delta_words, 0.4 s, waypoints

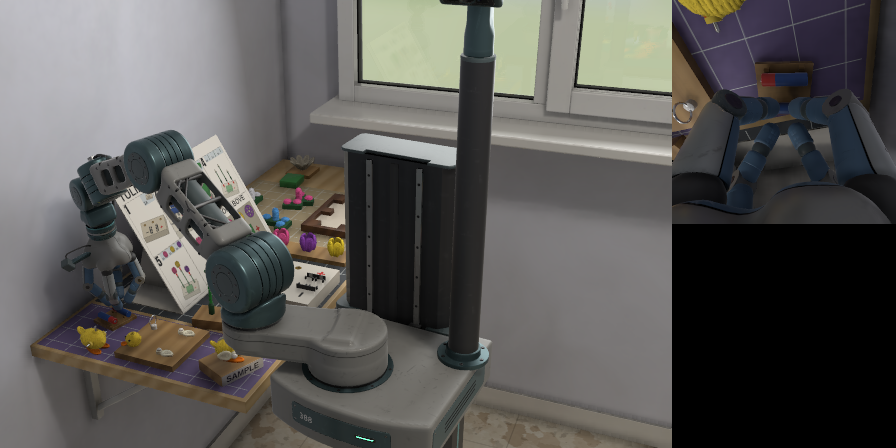R -493 916 1596, 5 100 7, -13 -6 99, 21, tips 0 -20 158, 20 0 157, 0 20 158, -20 0 157. Base. Camera 967, -1 42 91, 100 2 0

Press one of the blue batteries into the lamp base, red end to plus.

R right 2 down 22 away 2 tipaway 0 open 1t500500500i500500500m500500500r500500500 B500500500
